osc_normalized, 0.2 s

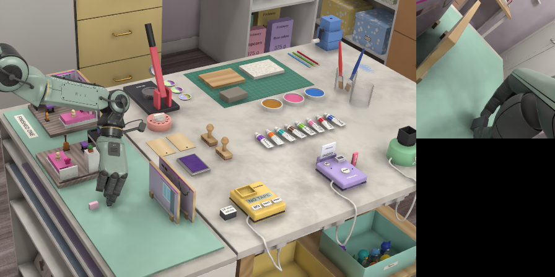R 537 -5 799, -27 -3 -96, -3 -100 4, 5, tips 20 40 149, 21 75 150, 8 52 86, -13 49 76. Camera 251 -1519 1951, 30 79 -53, 95 -32 5

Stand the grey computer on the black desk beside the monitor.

[-0.001, -0.006, 0.027, 0.000, 0.000, 0.000, 1.00, 0.000, 0.000, 0.000, 0.000, 0.000, 0.000, 0.000, 0.001, -0.022, 0.000, 0.000, -0.016]
